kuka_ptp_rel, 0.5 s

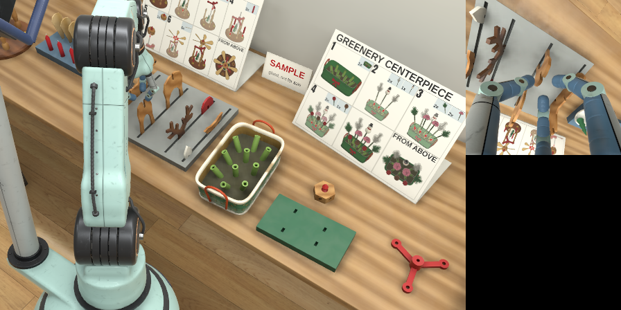R joints -35 16 99 -7 57 -51, 379 271 155, -1 -1 -100, 0 100 -1, 29, tips 0 -23 147, 20 11 147, -19 11 147. Torso joints 220. Base. Camera -354 -501 1161, 53 34 -78, 55 -84 0

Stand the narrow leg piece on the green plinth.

PTP_REL {A1 0.52, A2 3.51, A3 2.74, A4 -0.50, A5 -6.27, A6 0.41}
GRIP(29.7)
